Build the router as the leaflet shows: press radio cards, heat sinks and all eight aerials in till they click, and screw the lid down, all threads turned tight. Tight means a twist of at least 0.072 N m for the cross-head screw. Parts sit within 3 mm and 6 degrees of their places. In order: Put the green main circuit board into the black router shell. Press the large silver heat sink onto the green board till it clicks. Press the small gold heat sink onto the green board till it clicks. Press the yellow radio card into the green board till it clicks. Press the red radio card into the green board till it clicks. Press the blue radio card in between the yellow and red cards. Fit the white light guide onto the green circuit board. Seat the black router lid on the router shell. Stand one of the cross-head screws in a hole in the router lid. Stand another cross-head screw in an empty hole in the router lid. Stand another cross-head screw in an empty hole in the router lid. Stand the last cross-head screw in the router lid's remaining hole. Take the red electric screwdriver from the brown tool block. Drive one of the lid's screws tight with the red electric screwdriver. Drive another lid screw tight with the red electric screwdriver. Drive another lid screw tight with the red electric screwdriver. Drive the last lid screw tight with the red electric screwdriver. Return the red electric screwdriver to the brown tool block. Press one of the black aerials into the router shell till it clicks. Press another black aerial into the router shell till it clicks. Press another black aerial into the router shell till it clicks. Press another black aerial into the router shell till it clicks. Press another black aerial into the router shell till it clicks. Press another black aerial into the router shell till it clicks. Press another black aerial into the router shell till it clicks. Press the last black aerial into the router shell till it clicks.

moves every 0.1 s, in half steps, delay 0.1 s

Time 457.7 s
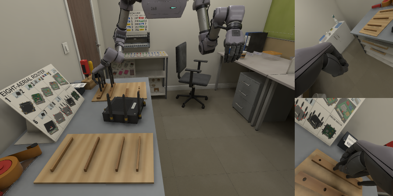C528 R413599506500600500400500494009t515535624i521559625m505559625r489540566l473537560e444533587 L597546435500600499528501596000t514461624i521452625m505451625r489449622l471448609e602546523

Rt501507498i500497499m500497499r500500499
Rt502521492i499491497m500492496r500500497l500500498
Rt504534484i499485493m500487492
Rt504534482i499483492m500485491r500500497l500500497
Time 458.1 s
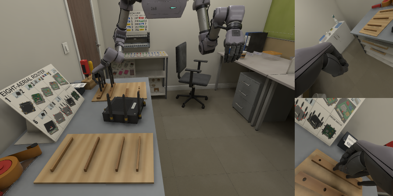C528 R413599506500600500400500494006t515537624i521558625m505557625r489540564l473537559e444533587 L597546435500600499528501596000t514461624i521452625m505451625r489449622l471448609e602546523

R500496500t504533483i498481492m500484492r500500497
R500482500r500500497l500500498 Li500498500
R500470500r500500497l500500498
R500466500m500484491r500500497l500500498
